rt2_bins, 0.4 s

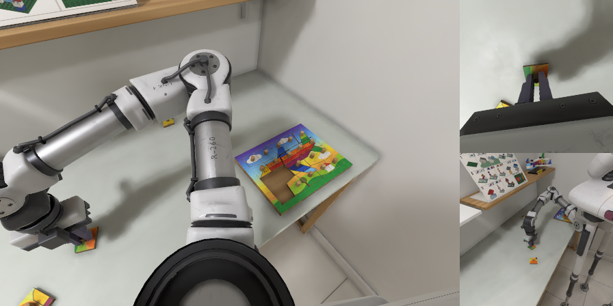R 447 297 23, 0 0 -100, 34 -94 0, 11. Base. Camera 245 -14 507, 62 -11 -77, -18 -98 0

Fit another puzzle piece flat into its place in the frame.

0 129 127 140 128 128 128 255 128 128 128
